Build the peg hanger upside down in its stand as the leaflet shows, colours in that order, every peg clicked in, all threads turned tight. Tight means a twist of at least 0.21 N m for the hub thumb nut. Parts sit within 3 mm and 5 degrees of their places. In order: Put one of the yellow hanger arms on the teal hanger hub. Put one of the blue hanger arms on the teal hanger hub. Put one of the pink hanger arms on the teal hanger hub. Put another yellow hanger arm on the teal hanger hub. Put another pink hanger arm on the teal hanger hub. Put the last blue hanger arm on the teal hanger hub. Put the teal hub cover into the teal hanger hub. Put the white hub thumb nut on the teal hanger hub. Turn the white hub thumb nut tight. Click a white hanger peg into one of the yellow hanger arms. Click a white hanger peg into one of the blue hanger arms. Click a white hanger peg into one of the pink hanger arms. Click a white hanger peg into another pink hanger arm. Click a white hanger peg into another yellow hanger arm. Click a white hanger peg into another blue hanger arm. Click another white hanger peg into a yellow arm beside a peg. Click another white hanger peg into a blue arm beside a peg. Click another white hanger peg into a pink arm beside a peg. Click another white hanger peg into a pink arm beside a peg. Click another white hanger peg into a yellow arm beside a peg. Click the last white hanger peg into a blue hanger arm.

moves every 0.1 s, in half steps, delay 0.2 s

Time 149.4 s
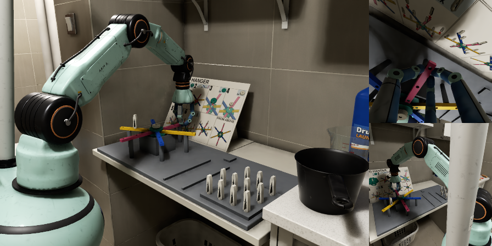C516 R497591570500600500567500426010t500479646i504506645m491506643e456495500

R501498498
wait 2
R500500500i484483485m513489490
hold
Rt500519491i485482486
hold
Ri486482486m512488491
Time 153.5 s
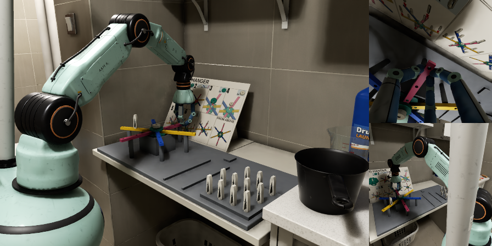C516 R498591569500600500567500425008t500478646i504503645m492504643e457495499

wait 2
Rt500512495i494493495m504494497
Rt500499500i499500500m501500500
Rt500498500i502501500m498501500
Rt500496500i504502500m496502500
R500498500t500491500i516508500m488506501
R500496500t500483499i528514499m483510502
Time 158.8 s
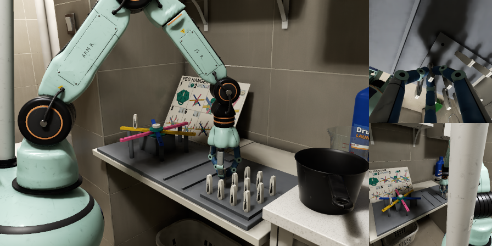C516 R526597459500600500567500426009t500489645i511506646m489506646e468471451

R487458525500504500500
R473430550500506500500
R460404575500510500500
R446394595499514502500
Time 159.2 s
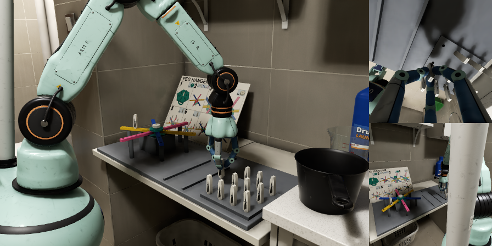C516 R524587465500600500565500424009t500489645i511506646m489506646e460466452

R439404610501516503500
R437436613501516503500
R436468615499516502500
R436488615499516502500
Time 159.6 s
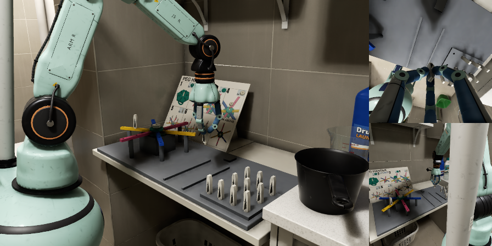C516 R511568487500600500556500417009t500489645i511506646m489506646e445460454

R435498619502516501500
R436500617502516501500
R436500615502516501500
R436502617502516501500
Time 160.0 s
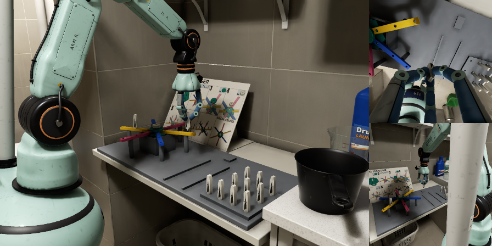C516 R497566512501600499545499411009t500489645i511506646m489506646e443461460

R436502617501516503500
R436502617501518503500i480491488
R436504615502516501500
R436502617502516501500
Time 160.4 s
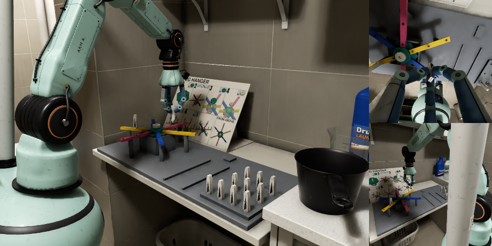C516 R483566538500600499534499406009t500489645i511506646m489506646e443465472

R437502613502516501500
R444506601502514501500
R452512585502512501500
R468524559502508501500
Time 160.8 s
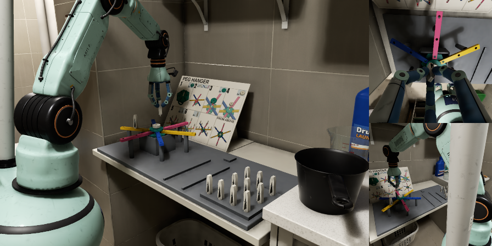C516 R470566562500600499523499403009t500489645i511506646m489506646e441473486

R481536535502504501500
R492532516
R498522506
R500510500
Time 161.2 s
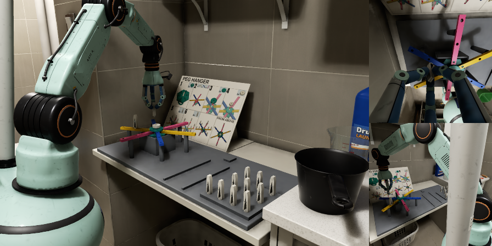C516 R465573571500600499519499402009t500489645i511506646m489506646e440479494

hold
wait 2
Ri480491488m519491489
hold
hold
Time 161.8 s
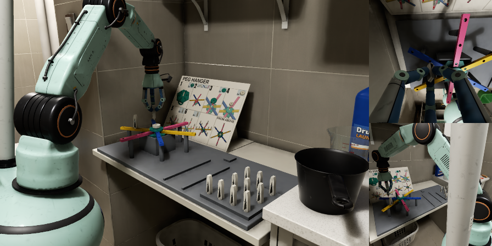C516 R465574571500600500519500402009t500489645i511506646m489506646e441479494

R499508502
R499516502500498500500
R499516502
R499512502
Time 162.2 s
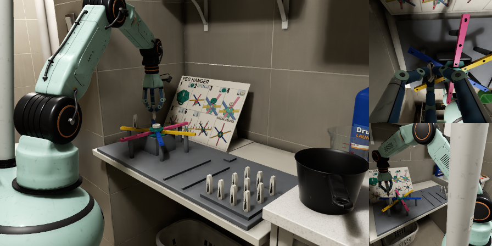C516 R465575571500600500519500402009t500489645i511507646m489506646e441480494

R498510499
R499510497
R499510497
R500512500
